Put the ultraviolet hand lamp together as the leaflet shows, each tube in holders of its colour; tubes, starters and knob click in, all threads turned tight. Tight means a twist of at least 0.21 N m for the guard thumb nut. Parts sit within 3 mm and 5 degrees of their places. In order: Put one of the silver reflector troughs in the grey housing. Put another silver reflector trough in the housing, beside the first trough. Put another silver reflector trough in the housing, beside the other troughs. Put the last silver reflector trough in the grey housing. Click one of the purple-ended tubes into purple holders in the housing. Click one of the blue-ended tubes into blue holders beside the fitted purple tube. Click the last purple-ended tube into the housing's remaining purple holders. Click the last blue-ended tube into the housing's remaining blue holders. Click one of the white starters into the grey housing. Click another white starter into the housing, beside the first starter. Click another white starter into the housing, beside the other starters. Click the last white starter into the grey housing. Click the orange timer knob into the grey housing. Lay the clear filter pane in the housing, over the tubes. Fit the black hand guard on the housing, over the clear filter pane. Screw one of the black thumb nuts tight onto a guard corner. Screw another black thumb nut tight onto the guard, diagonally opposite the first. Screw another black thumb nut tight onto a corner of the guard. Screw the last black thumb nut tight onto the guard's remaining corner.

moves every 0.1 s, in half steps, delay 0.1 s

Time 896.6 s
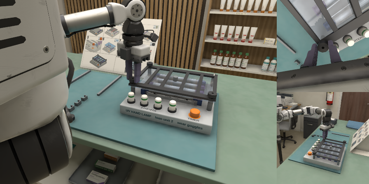C528 R494572401500600499572500430028e413529363

R500502500
hold
R500500500500492500500
R500502500500454500500
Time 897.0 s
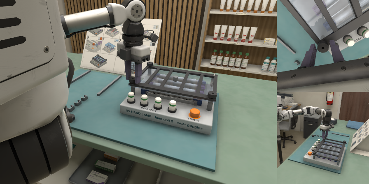C528 R494572401500600499572500430035e413529363

R497502500500410500500
R497502500500386500500
R497500500500382500500
R498500501500382500500
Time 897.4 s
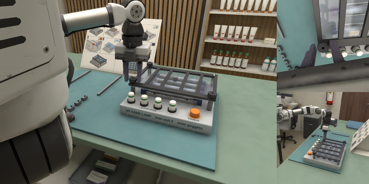C528 R493573401500600499599500486035e412527362

R498500501500382500500
R500500500500380500500
R499500498500380500500
R499500498500382500500
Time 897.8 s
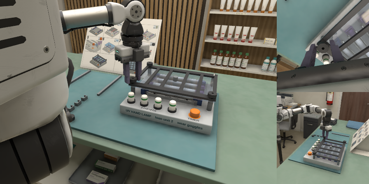C528 R493573401500600499576500565035e412524361

R499500498500382500500
R500500500500382500500
R500500500500382500500
R500498500502382499500
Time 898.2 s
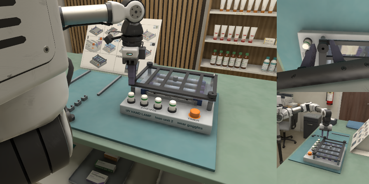C528 R493573401500600499502501600035e412519360

R500498497500382500500
R500500497500382500500
R502500499500380500500
R500500500500380500500
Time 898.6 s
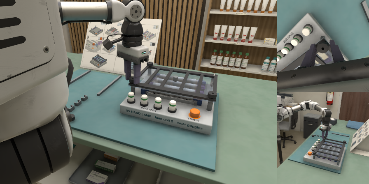C528 R493573400500600500427501568035e412514359

R500500500500382500500e505480496
R503500500500382500500
R502500499500382500500
R500500500500382500500e503490497
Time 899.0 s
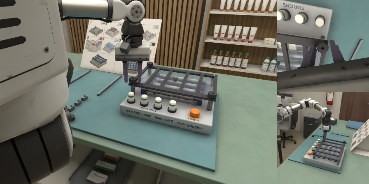C528 R493573400500600500400500490035e413509358

R500500500500382500500e501502502
R501500502500380500500
R501500502500380500500e501500502
R500500500500382500500e501502502
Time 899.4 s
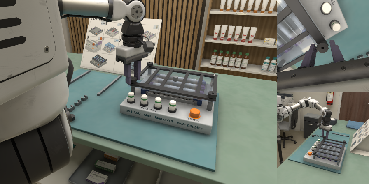C528 R493572400500600500442500419035e414506358

R501500502500390500493
R501500502500428500500
hold
R499500498500496500500
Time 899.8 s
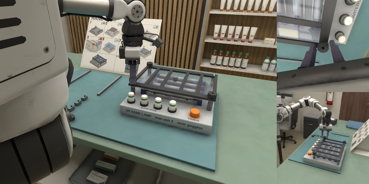C528 R493573401500600500501500400035e414505357

hold
R500500500500500500493
hold
R500500500500500500493
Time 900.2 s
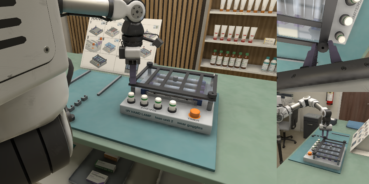C528 R493573401500600500501500400027e414505357

R500500500500508500500
R500500500500548500500e493520504
R500500500500590500500
R499500498500612500500
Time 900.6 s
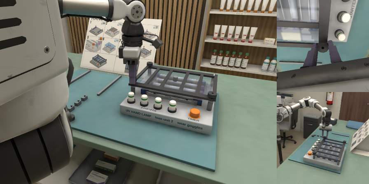C528 R493573401500600500479500402027e414506358

R499500498500618500500
R499500498500618500500
R499500498500618500500
R499500498500618500500e495532507
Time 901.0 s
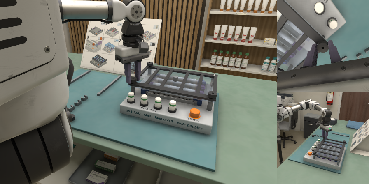C528 R493573400501600500414500449027e413512359

R499500498500620500500
R499500498500620500500
R497500500500620500500
R497500500500618500500
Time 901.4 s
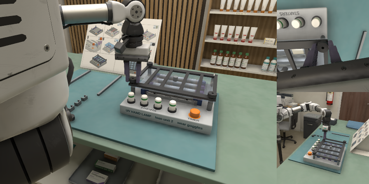C528 R493573400501600500405501532027e412518360

R497500500500618500500
R497500500500618500500
R497500500500618500500
R497500500500618500500e501524504
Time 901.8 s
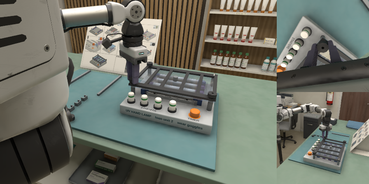C528 R493573401501600500460500592027e412522361

R497500500500620500500
R497500503500620500500
R497498503500618500500
R498498501500618500500
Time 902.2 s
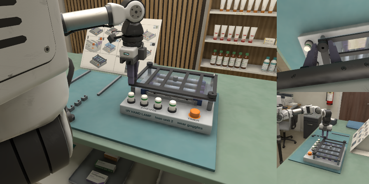C528 R493573401501600499552500585027e412527362

R498498501500618500500
R498498501500618500500e500500500
R498498501501618502500e502482499
R498498501500618500500
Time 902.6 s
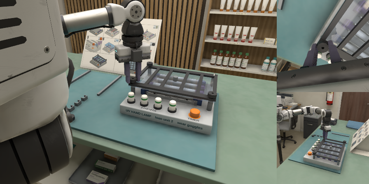C528 R493573401501600499596500528027e412528362

R498498501500618500500
R500498500500620500500
R500498500502612499500
R500498500502572499500
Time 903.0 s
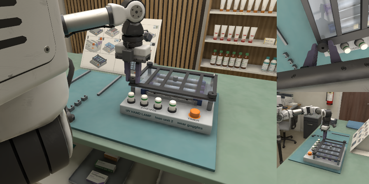C528 R493573401500600499585499447027e412528362

R500498500500528500500
hold
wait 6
R500498500500500500510
R500498500500500500508
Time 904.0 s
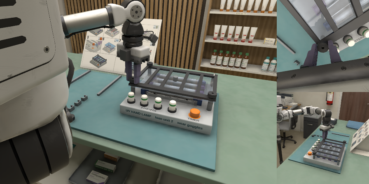C528 R493573401500600499572499430027e412529362

hold
R500498500
R500500500500476500500
R500500500500430500500
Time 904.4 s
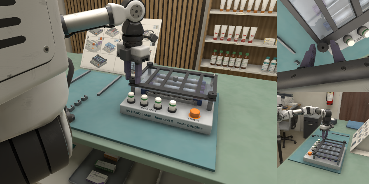C528 R493572401500600500575499434035e413528362

R500500500500396500500
R500500500500382500500
R498500501500382500500
R498500501500382500500
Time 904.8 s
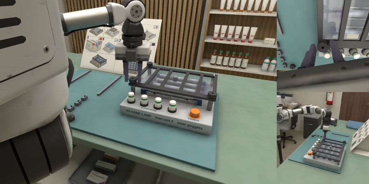C528 R493572401500600500600500496035e412526362

R500500500500382500500
R500500500500380500500
R499500498500380500500
R499498498500382500500
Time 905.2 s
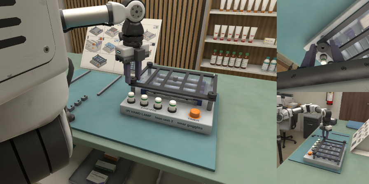C528 R493573401500600500569500572035e412522361

R499498498500382500500
R500500500500382500500
R500500500502382499500
R502500499502382499500
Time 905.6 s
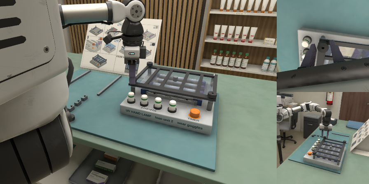C528 R493572401500600500492500600035e412518360

R500500497500382500500
R502500499500382500500
R500500500500380500500e503478495
R500500500500380500500
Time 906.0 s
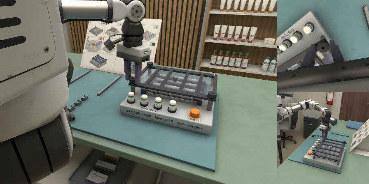C528 R493572400500600500420500560035e412512359

R500498500502382499500
R502498499502382499500
R502500499500382500500e500498500
R501500502500382500500
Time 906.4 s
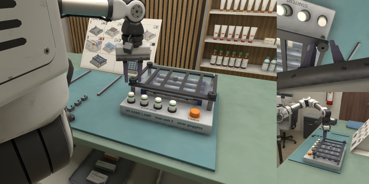C528 R493572400500600500402500480035e413507357

R501502502500382500500e502492499
R500500500500380500500e503504503
R502500499500380500500e500508503
R501500502500382500500
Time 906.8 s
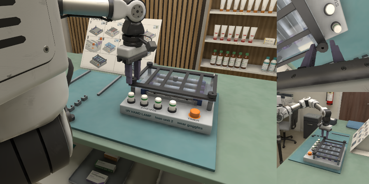C528 R493572400500600500450500413035e414507358

R501500502500408500493
R500500500500452500500
R500500500
hold
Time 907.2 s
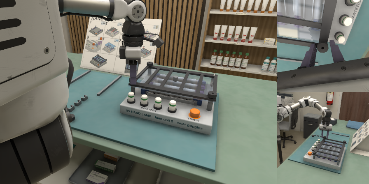C528 R494572400500600500501500400035e415504357

R500500500500500500493
hold
R500500500500500500493
R500500500500500500504
R499500498500526500500
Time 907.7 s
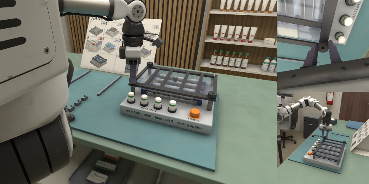C528 R494572401500600500501500400027e415504357

R499500498500570500500
R499500498500604500500
R499500498500618500500
R499500498500618500500
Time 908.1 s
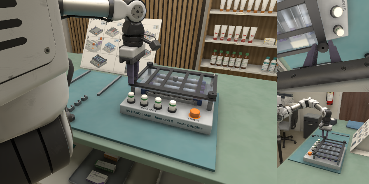C528 R494572400500600500451500413027e414507358

R499500498500618500500e492534507
R499500498500618500500
R499498498500620500500
R499498498500620500500
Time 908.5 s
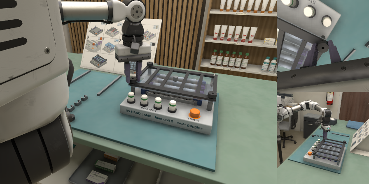C528 R493572400500600500402500479027e412514359

R497498500500618500500
R498498501500618500500
R498498501500618500500
R500498500500618500500
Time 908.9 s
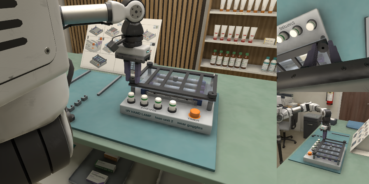C528 R493572400501600500420501559027e412518360

R500498500500618500500e504526507
R500498500500620500500
R500498500500620500500
R500498500500618500500
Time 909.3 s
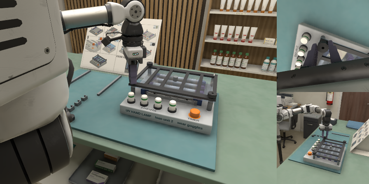C528 R493573401501600500491500600027e412524361

R500498500500618500500
R501498502500620500500
R500498500500620500500
R500498500500618500500
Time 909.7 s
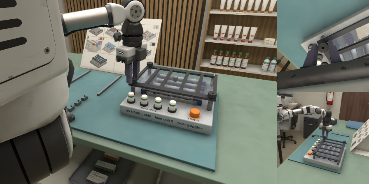C528 R493573401501600499569500572027e412527362

R502498499500618500500e499492498
R502498499500618500500e502482499
R502498499500620500500
R502498499500620500500
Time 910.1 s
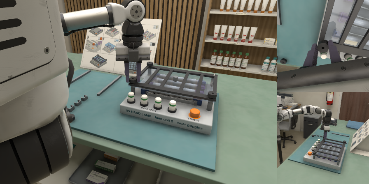C528 R493573401500600499600500497027e412526362

R502498499500618500500
R502498499500592500500
R502498499500548500500
hold
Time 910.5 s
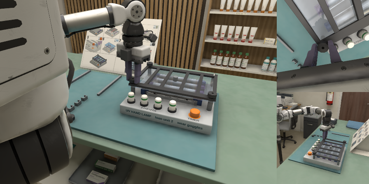C528 R493573401500600500573500432027e413528362

R500498500500502500500
hold
hold
R500498500500500500510
R502498499500500500508
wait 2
